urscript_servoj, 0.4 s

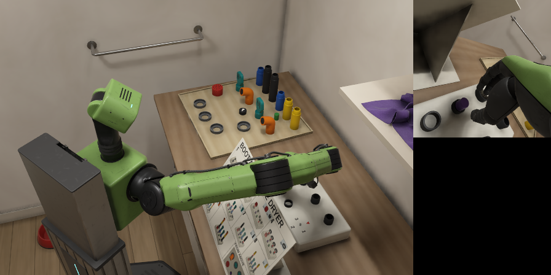R joints -31 127 85 69 58, 468 -352 127, 16 16 -97, -4 99 15, 37, tips 15 21 125, 24 73 125, 6 73 125, -10 40 66. Torso joints 540. Base. Camera -443 -782 1187, 57 48 -67, 64 -77 -2
servoj([-0.5422, 2.2080, 1.4842, 1.2002, 1.0067])
rq_move(158)
set_thumb([0.015, 0.021, 0.125])
set_index([0.024, 0.073, 0.125])
set_middle([0.006, 0.073, 0.125])
set_ring([-0.010, 0.040, 0.066])
set_torso([0.540])
set_base([0.000, 0.000, 0.0000])

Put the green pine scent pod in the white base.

servoj([-0.5147, 2.2432, 1.4205, 1.1274, 1.1988])
rq_move(156)
set_thumb([0.015, 0.020, 0.125])
set_base([0.000, 0.000, 0.0001])
